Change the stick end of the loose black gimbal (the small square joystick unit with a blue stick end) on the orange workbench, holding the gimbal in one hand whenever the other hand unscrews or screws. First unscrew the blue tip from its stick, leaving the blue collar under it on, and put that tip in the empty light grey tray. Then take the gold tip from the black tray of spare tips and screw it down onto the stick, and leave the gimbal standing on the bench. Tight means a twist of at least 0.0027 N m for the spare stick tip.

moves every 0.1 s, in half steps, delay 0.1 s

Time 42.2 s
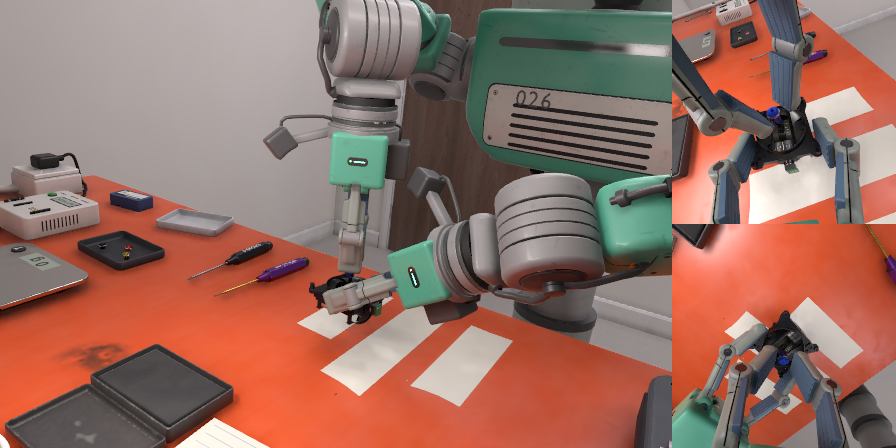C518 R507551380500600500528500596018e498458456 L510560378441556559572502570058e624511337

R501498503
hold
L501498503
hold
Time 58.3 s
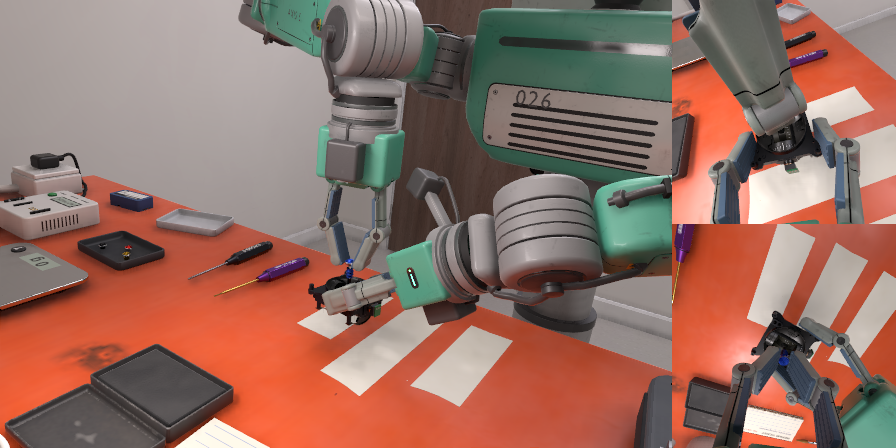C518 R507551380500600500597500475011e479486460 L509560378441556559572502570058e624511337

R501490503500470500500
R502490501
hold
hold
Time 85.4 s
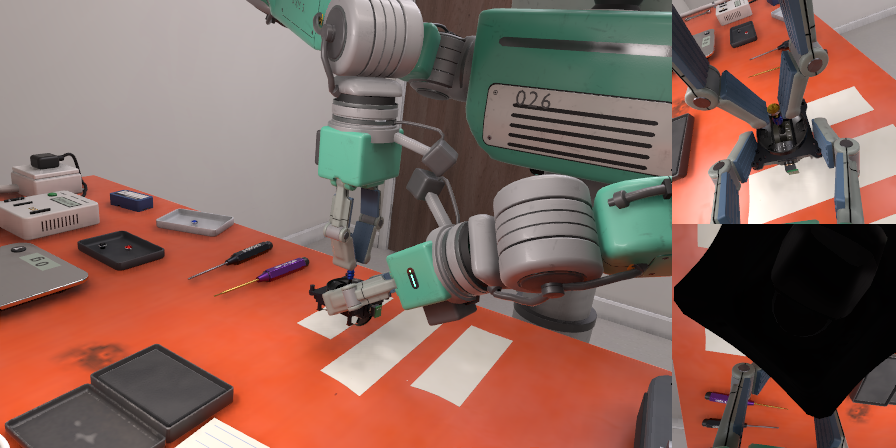C518 R507550380500600500421500439011e482477460 L509560378441556559572502570057e624511337

R502496501500622500500e512484492
R502498501500624500500e512486492
R502496501500622500500
R501496503500624500500e515482492
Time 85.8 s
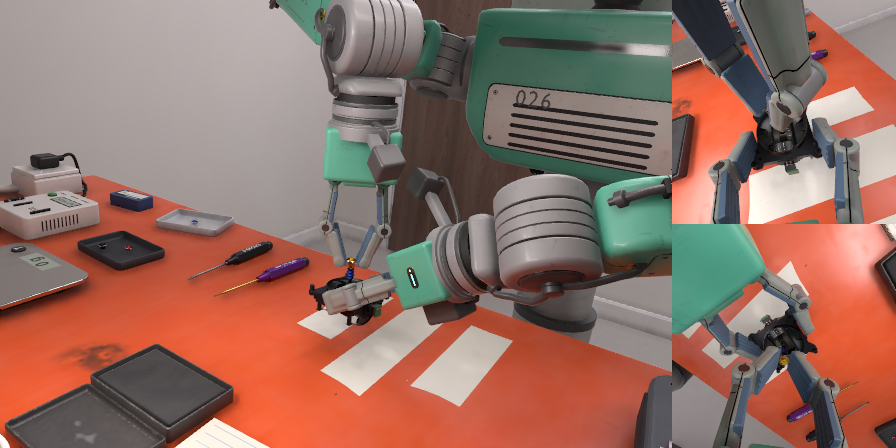C518 R507551380500600500403500523011e485472459 L509560378441556559572502570057e624511337

R501496503500624500500
R501498503500624500500e518482491
R501496503500622500500
R501496503500622500500e520480490
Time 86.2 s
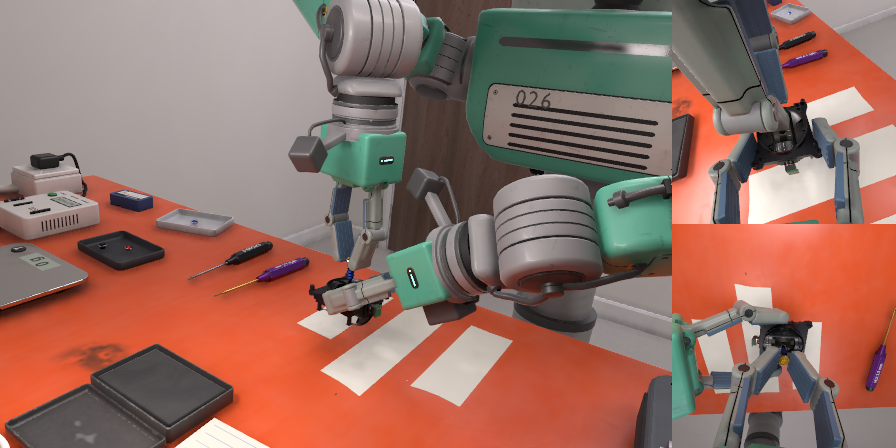C518 R507551380500600500457500590011e489467458 L509560378441555559572502570057e624512337

R502496501500624500500
R502496501500616500507e523480489
R502496501500574500500
R501496503500528500500
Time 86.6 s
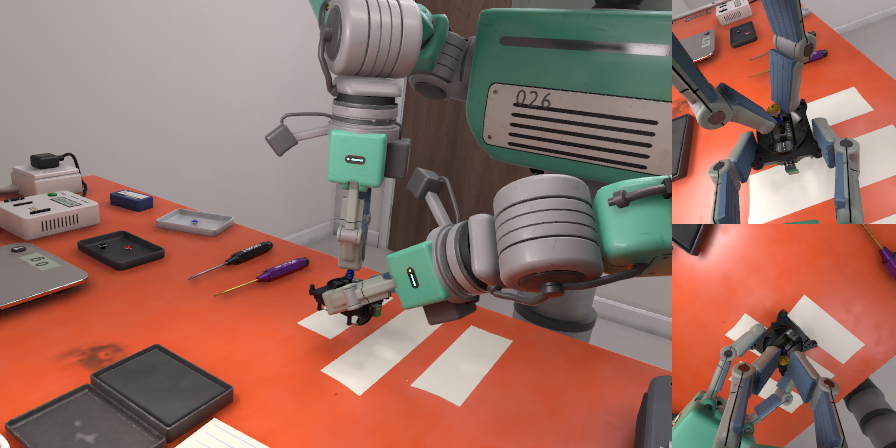C518 R507550380500600500531500595011e493462457 L509560378441555559572502570057e624511337

hold
hold
hold
R501498503499492502500
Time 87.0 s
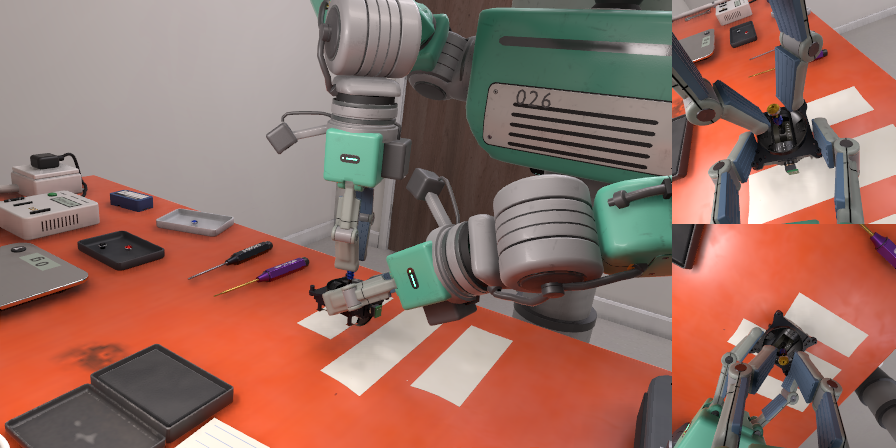C518 R507550380500600500533500595018e493461457 L509560378441556559572502570057e624511337

R501498503500450500500
R502496501500406500500e478532501
R501498503500382500500
R501498503500378500500e475538502
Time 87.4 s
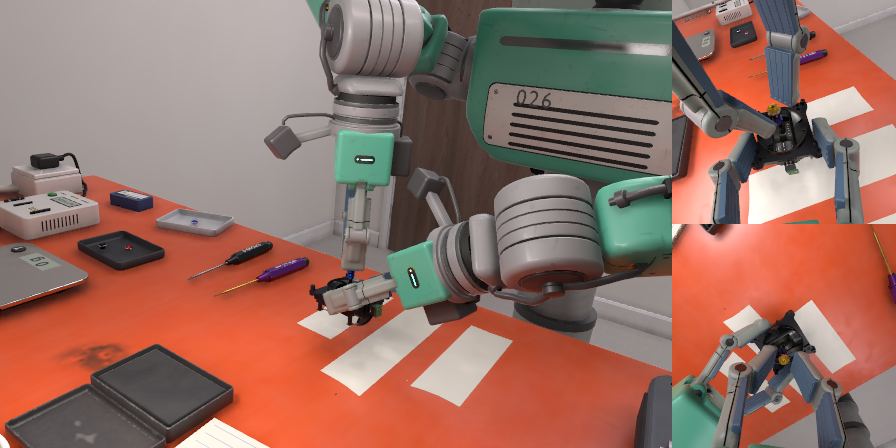C518 R507550380500600500477500597018e490465458 L509560378441556559572502570057e624511337

R501498503500376500500 L501496503501500503500
R501496503500376500500e479536501
R501498503500376500500
R501498503500378500500e485534500 L501496503502500501500
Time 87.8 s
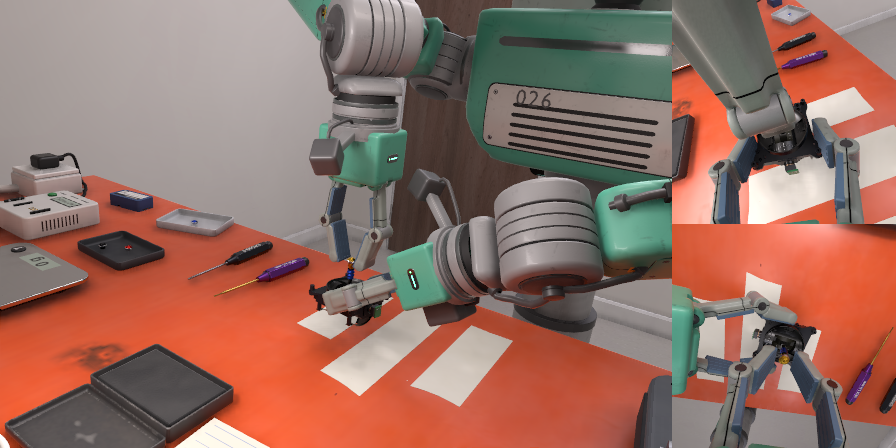C518 R507550380500600500409500542018e486471459 L509560378441555559572502570057e624512337

R502496501499378502500
R502498501500378500500e488532497 L502498501501500503500
R502496501500376500500 L502496501501500503500
R501498503500376500500e489528499
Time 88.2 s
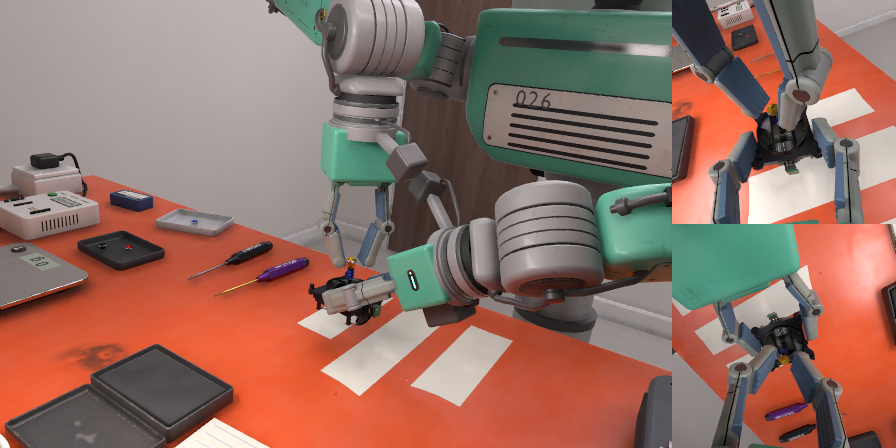C518 R507550380500600500410500456018e483476459 L509560378440553560572503570057e625513337

R501498503500376500500
R501498503500378500500e493528497
R502496501500378500500
R502498501500376500500e495524497
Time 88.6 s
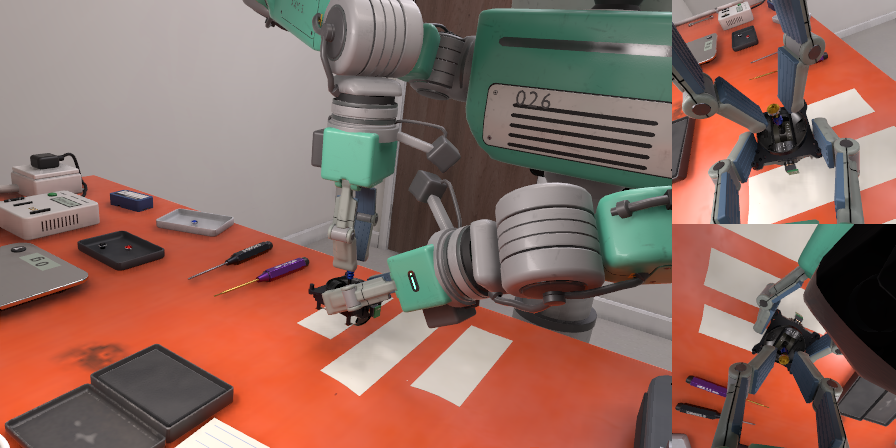C518 R507551380500600500478500403018e481481460 L509561378440553560572502570057e625513337

R502496501500376500500e495524497
R501498503499376502500
R501498503500376500500e495524497
R501496503500376500500
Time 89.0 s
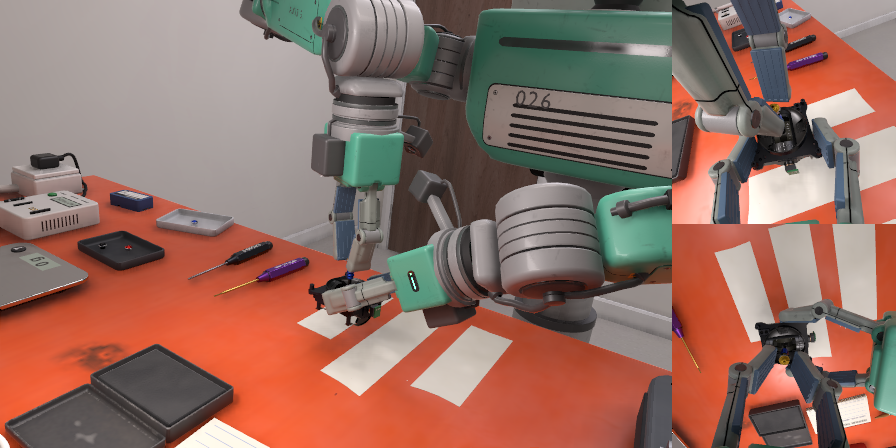C518 R507550380500600500563500422018e480484460 L509560378440553560572502570057e625513337

R501498503500378500500e496520498
R504496502500384500500
R504498502500426500500
hold
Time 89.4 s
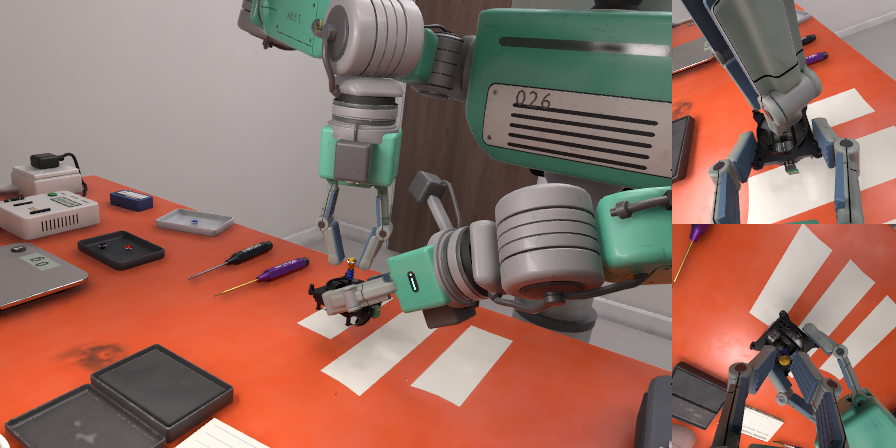C518 R507550380500600500599500486018e479486460 L509560378440553560572502570057e625513337

hold
R501496503500500500500
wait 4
L502496501
hold
hold
hold
R504498502500500500491
hold
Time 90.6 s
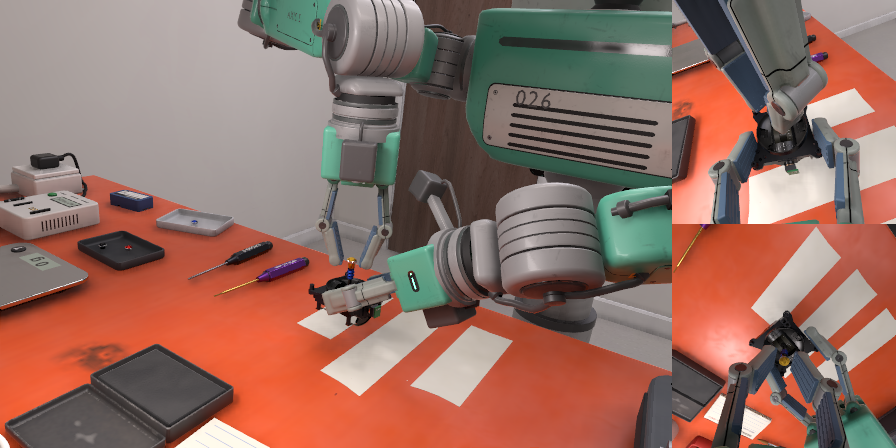C518 R507550380500600500599500488018e479486460 L509560378440553560572502570057e625513337

hold
R501498503
hold
R501498503500500500497
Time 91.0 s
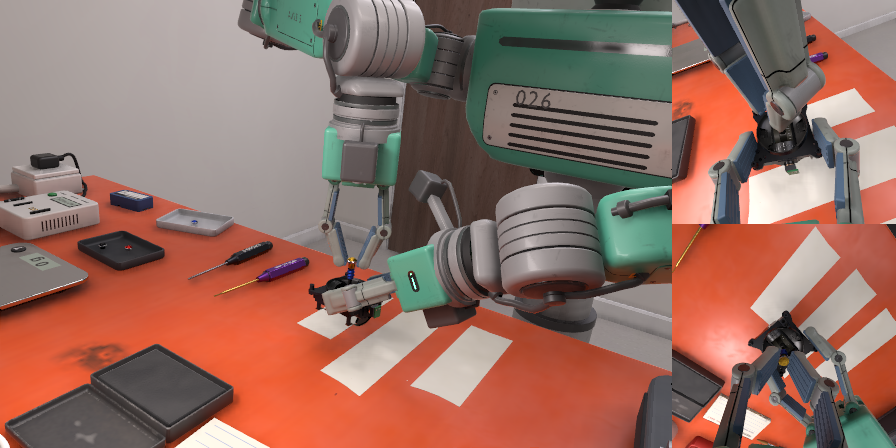C518 R507551380500600500599500488011e479486460 L509560378440553560572502570057e625513337

R501498503500508500500e500512496
R502498501500550500500e502506496
R502498501500596500500
R502496501499618502500e506490496 L502494501
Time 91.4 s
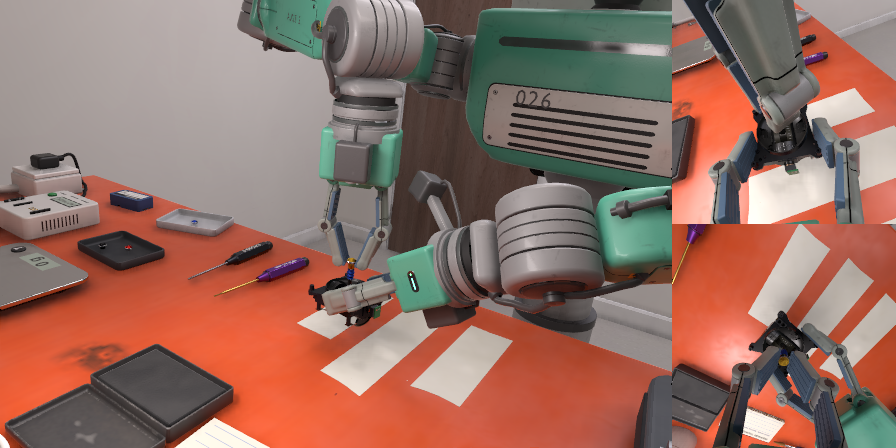C518 R507551380500600500589500455011e479486460 L509561378440553560572502570057e625513337

R501496503499622502500
R501496503500624500500e506488496
R501498503500624500500e507490494
R502498501500624500500
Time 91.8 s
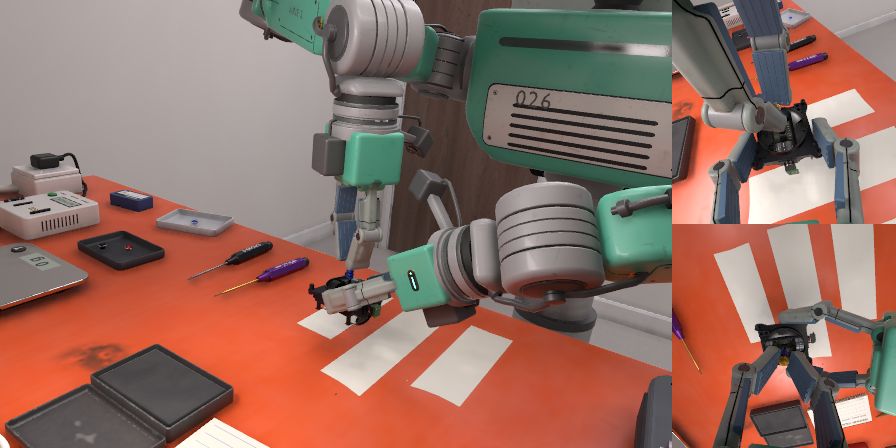C518 R507550380500600500521500402011e480483460 L509560378440553560572502570057e625513337

R502498501500622500500e507490494
R501496503500624500500
R501498503500624500500e509486495
R501498503500624500500
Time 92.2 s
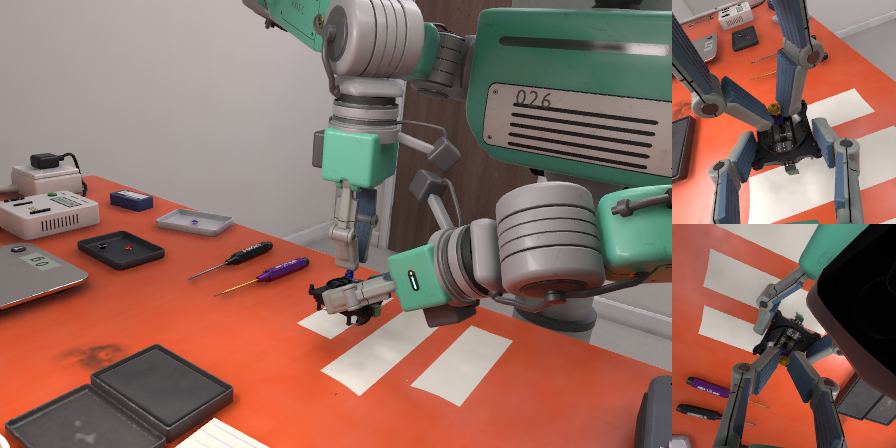C518 R507551380500600500437500423011e482479460 L509560378440553560572502570057e625513337

R501498503500624500500e510488493
R502496501500624500500
R502496501500622500500e512484492
R502496501500622500500
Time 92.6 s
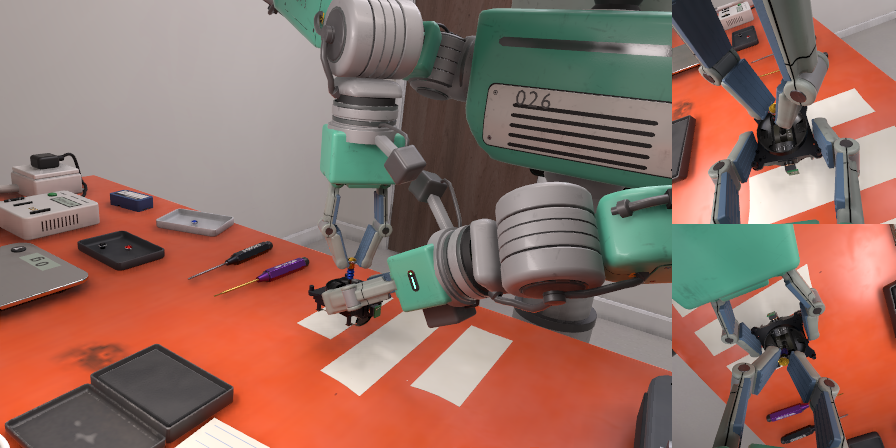C518 R507551380500600500400500501011e484474459 L509560378440553560572502570057e625513337

R501498503500624500500e514482493
R501496503500624500500
R501496503500622500500e517482492
R501496503500622500500
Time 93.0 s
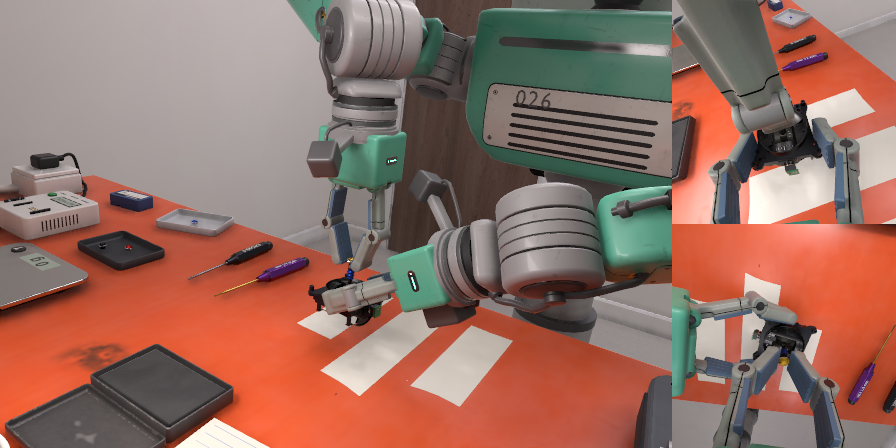C518 R507551380500600500438500578011e487469459 L509560378440553560572502570057e625513337

R503498503500624500500e520480490
R504496502500624500500
R502496501500614500507e521482488
R502496501500574500500
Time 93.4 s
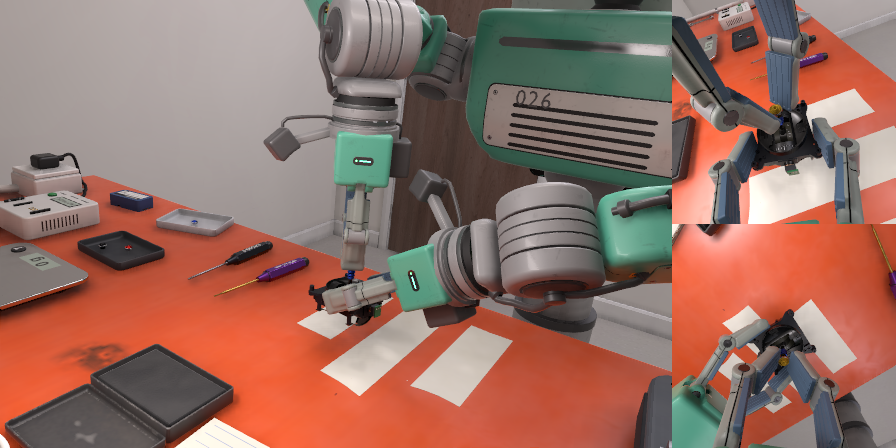C518 R507551380500600500520500598011e492463457 L509560378440553560572502570057e625513337

hold
hold
R501496503500500500500
hold
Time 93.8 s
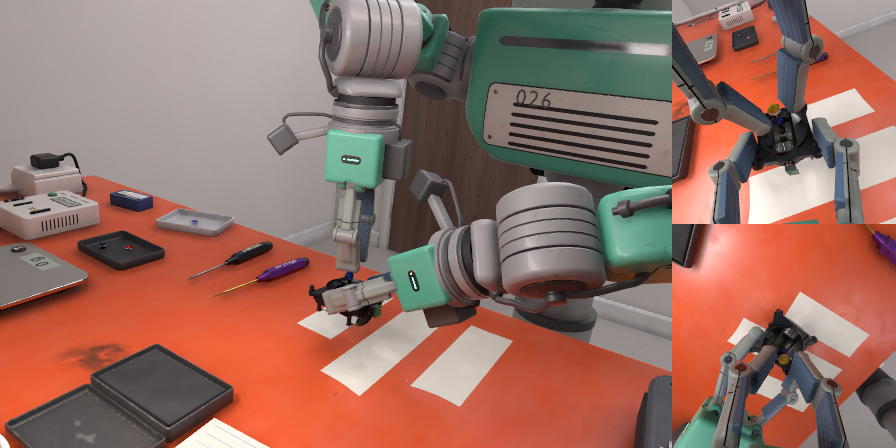C518 R507551380500600500533500594018e493462457 L509560378440553560572502570057e625513337

R501498503500492500500
R501498503500450500500
R501498503499404502500e479530501
R501496503499382502500
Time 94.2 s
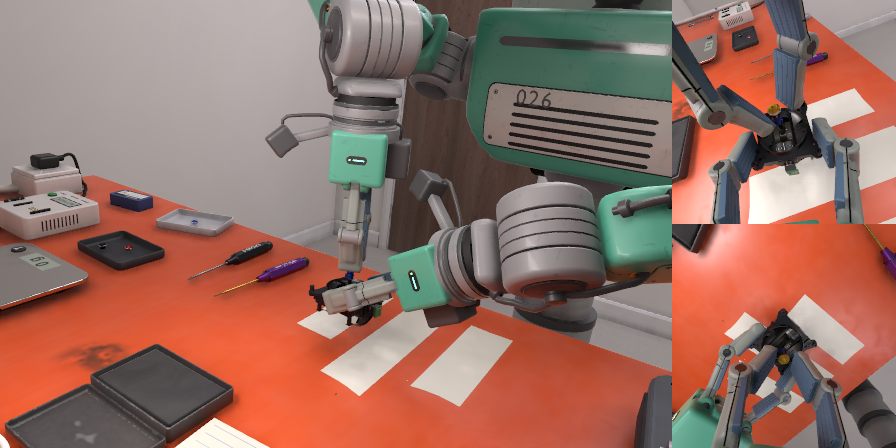C518 R507551380500600500499500600018e491464458 L509560378440553560572502570057e625513337

R501498503500378500500e475540502
R501498503500376500500
R501498503500376500500e480538500
R502496501500376500500
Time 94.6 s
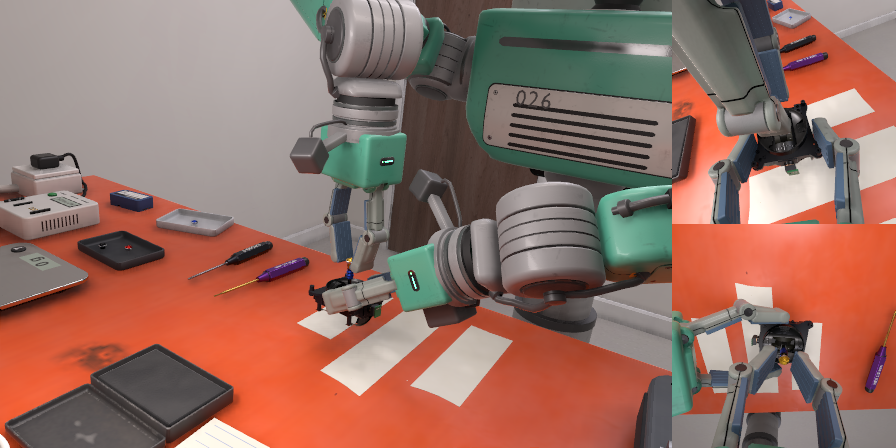C518 R507551380500600500421500562018e486470459 L509560378440553560572502570057e625513337

R501498503502378501500e486534498
R501496503499378502500
R501498503500376500500e487530499
R502498501500376500500
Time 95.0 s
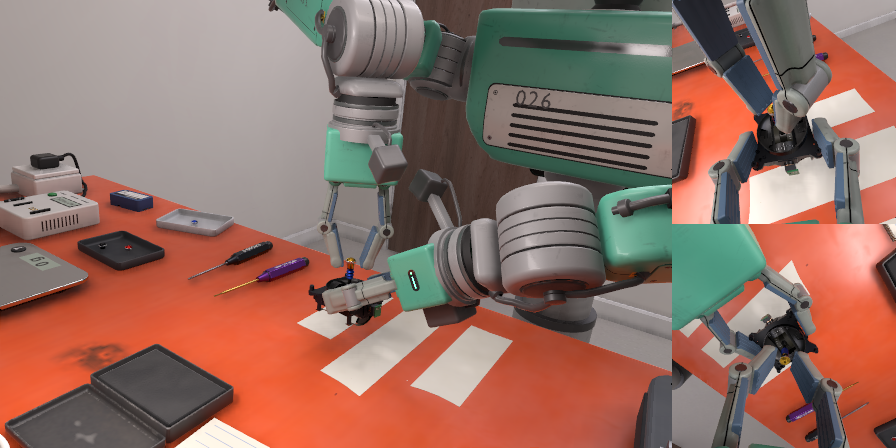C518 R507551380500600500403500477018e483476460 L509560378440553560572502570057e625513337

R502498501500378500500e491530496
R502496501500376500500
R501496503500376500500e493528497
R501496503499376502500
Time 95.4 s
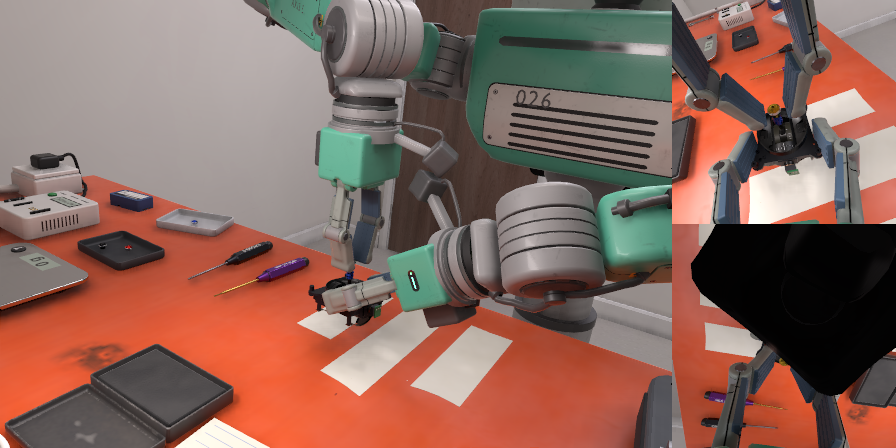C518 R507550380500600500457500410018e481480460 L509560378440553560572502570057e625513337

R501498503500376500500e495524497
R502498501500378500500
R504498502500378500500e495526496
R502496501500376500500
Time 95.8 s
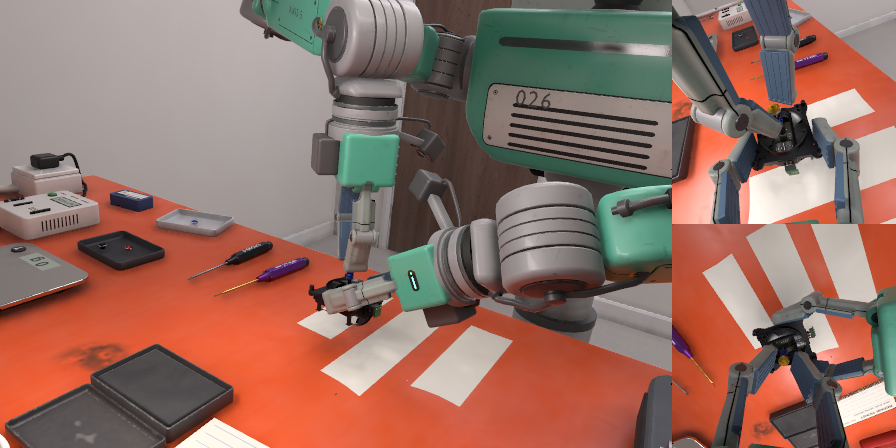C518 R507551380500600500543500410018e480484460 L509560378440553560572502570057e625513337

R501498503500376500500e496520498
R501498503500378500500
R501496503500384500500e497520497
R502496501500426500500
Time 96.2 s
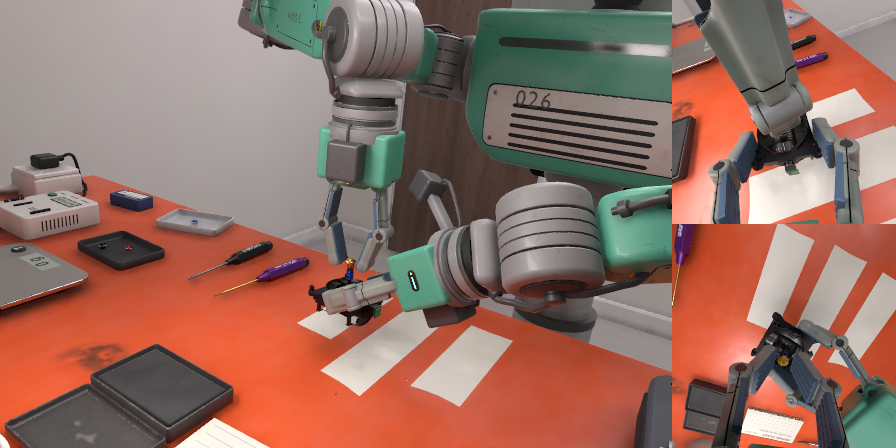C518 R507551380500600500597500475018e479487460 L509560378440553560572502570057e625513337

R502498501500472500500
hold
hold
L501496503501500503500
L501498503503500503500
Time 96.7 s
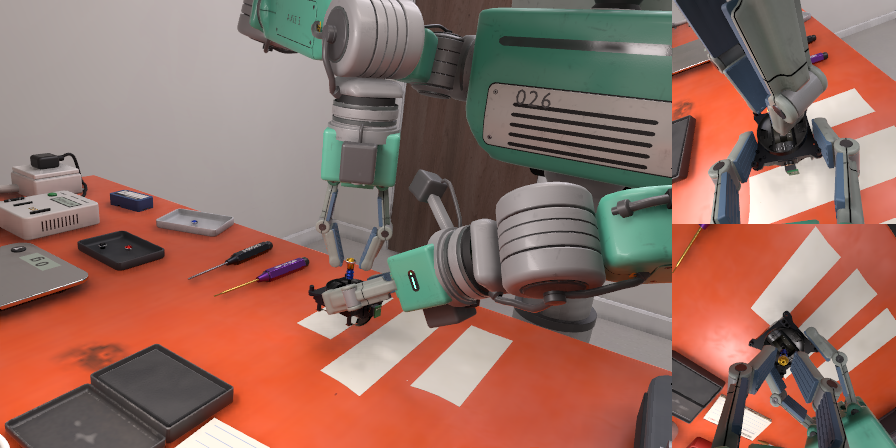C518 R507551380500600500599500487018e479488460 L509560378440553560572502570057e625514337

L501498503503500503500
R501496503 L501496503503500503500
L501496503503500503500
R501498503498498499500 L501496503504500502500
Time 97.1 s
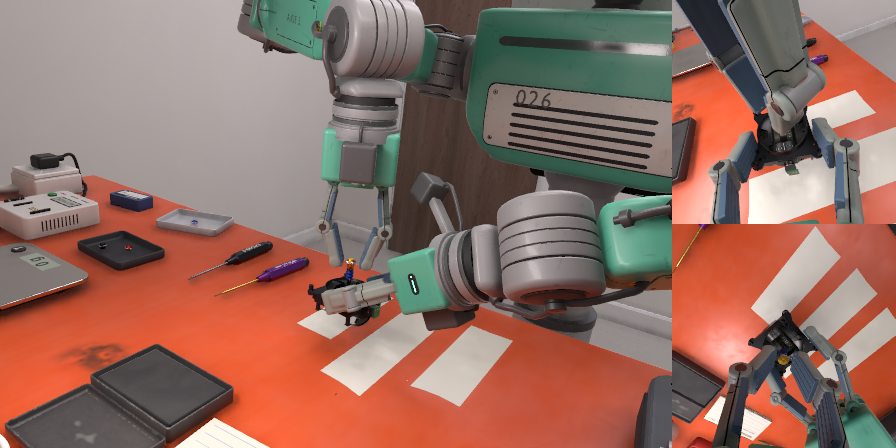C518 R507551380500600500599500487018e479487460 L509560378439550561572503570057e625516337

R501498503 L501496503504500502500
R501498503500500500500
hold
R502496501
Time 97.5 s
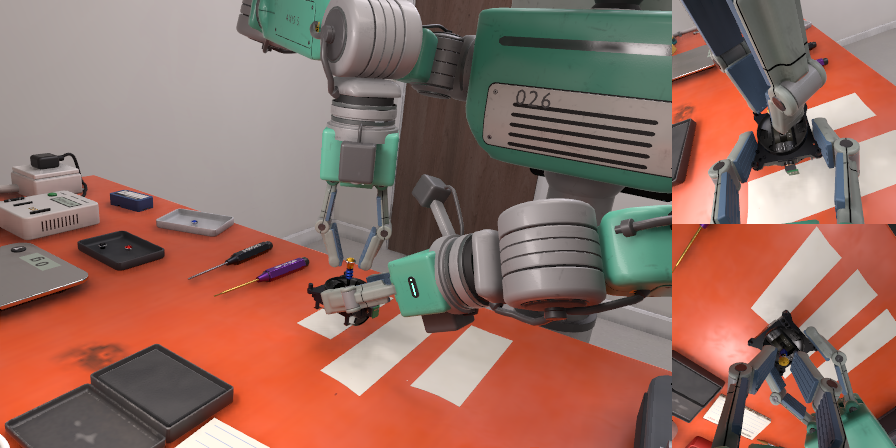C518 R507551380500600500599500488018e479488460 L509560378438549562572502570057e626517337

hold
hold
R501496503499500502491
hold
hold
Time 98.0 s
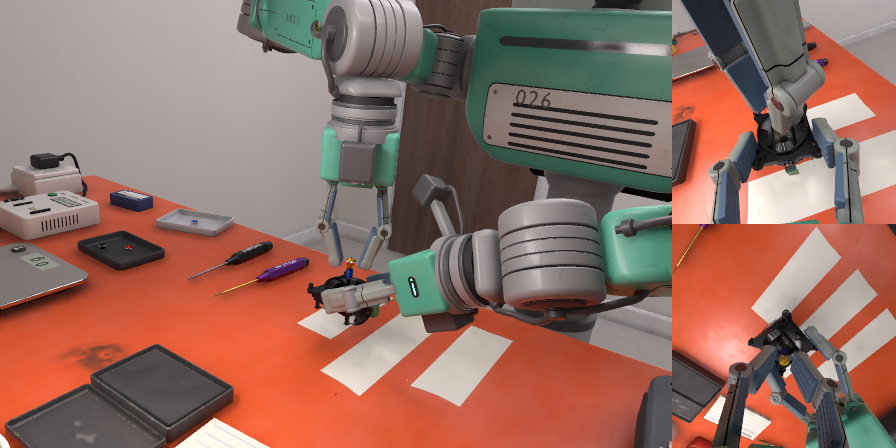C518 R507551380499600500599500488018e479487460 L509560378438549562572502570057e626517337

hold
R502498501500508500500
R502498501500550500500
R502496501500594500497e504498495
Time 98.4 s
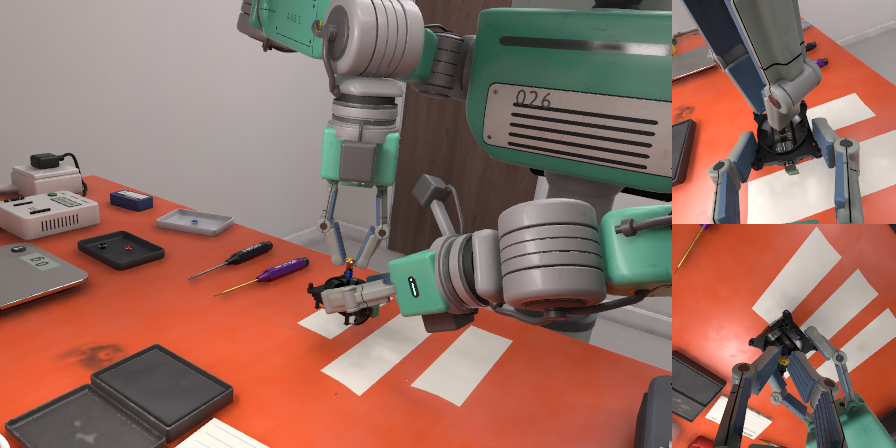C518 R507551380499600500598500482011e479486460 L509560378438549562572502570057e626517337

R501496503498618499500
R503498503498622499500
R501498503500624500500e507488494
R504496502500624500500
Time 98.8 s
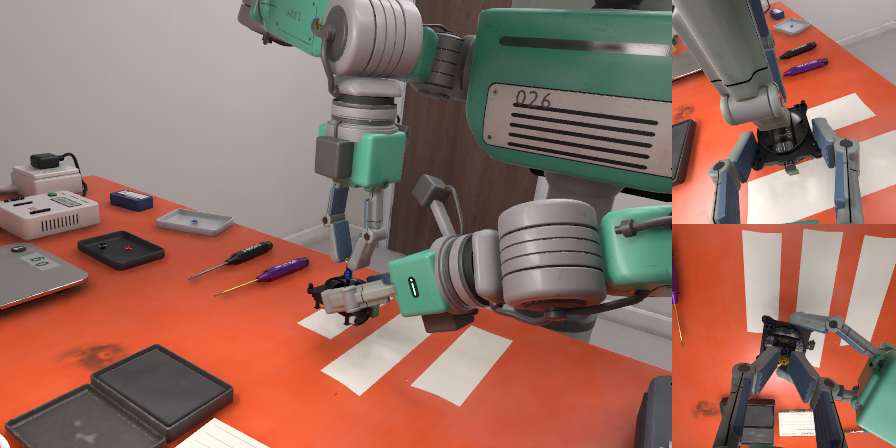C518 R507551380500600499552500415011e480483460 L509560378438548562572502570057e626517337

R502498501500624500500e507492494
R502496501500624500500
R501498503500624500500e507492494
R501496503500622500500 L502496501
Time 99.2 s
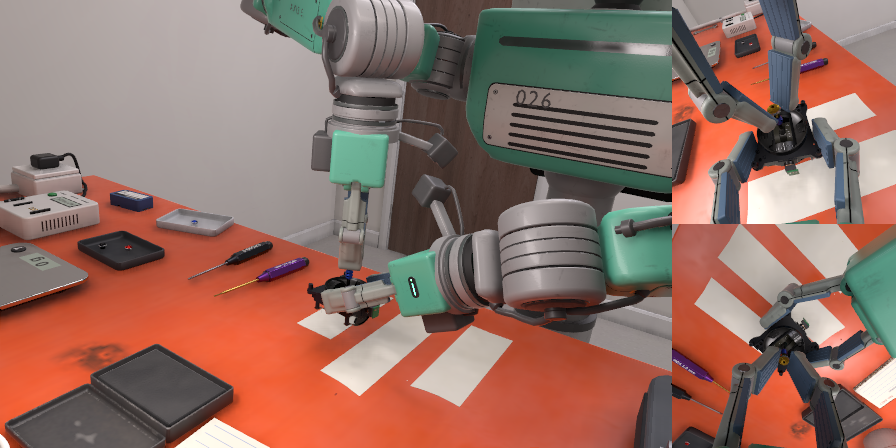C518 R507551380500600500466500406011e481480460 L509560378438548562572502570057e626517337

R501498503498622499500e509486495
R501496503498624499500
R501496503500624500500e510488493
R502496501500624500500
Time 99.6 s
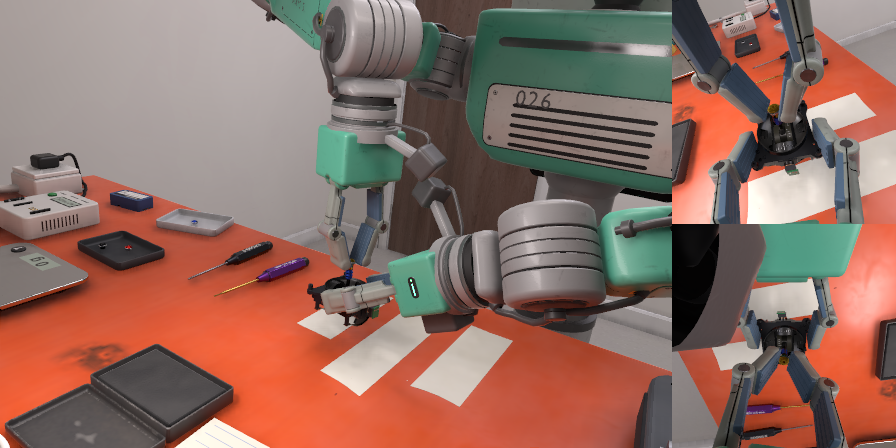C518 R507551380500600499405500468011e483476460 L509560378438548562572502570057e626517337

R502498501500622500500e513486491
R501496503500622500500
R503496503500624500500e515482492
R503496503500624500500
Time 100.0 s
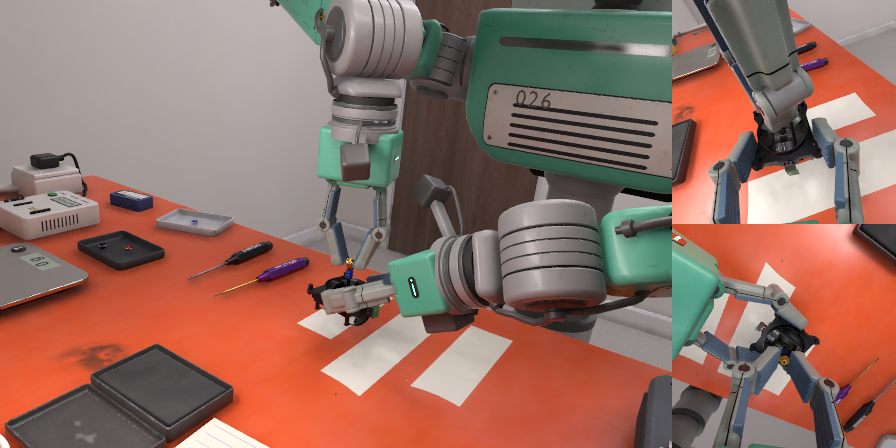C518 R507551380500600500416500554011e486471459 L509560378438548562572502570057e626517337

R502498501500624500500e519480491
R502496501500624500500
R501496503500622500500e520480490
R501496503498614499507
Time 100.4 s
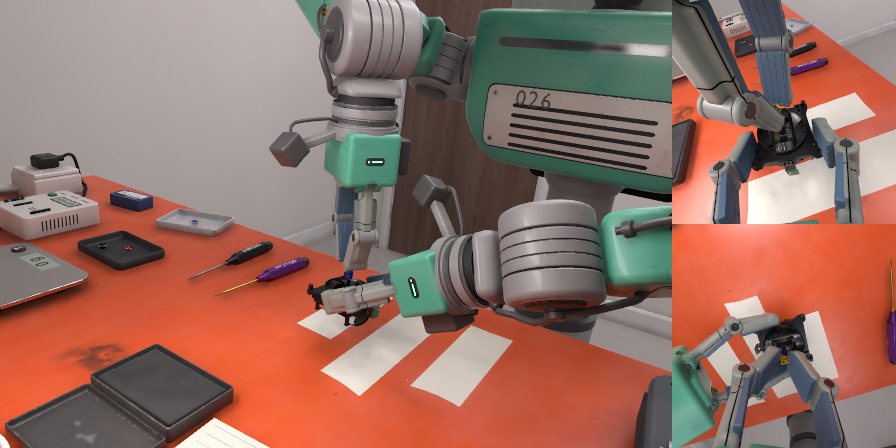C518 R507551380500600500490500599011e490465458 L509560378438548562572502570057e626517337

R501498503500574500500
hold
R502496501500504500500
hold
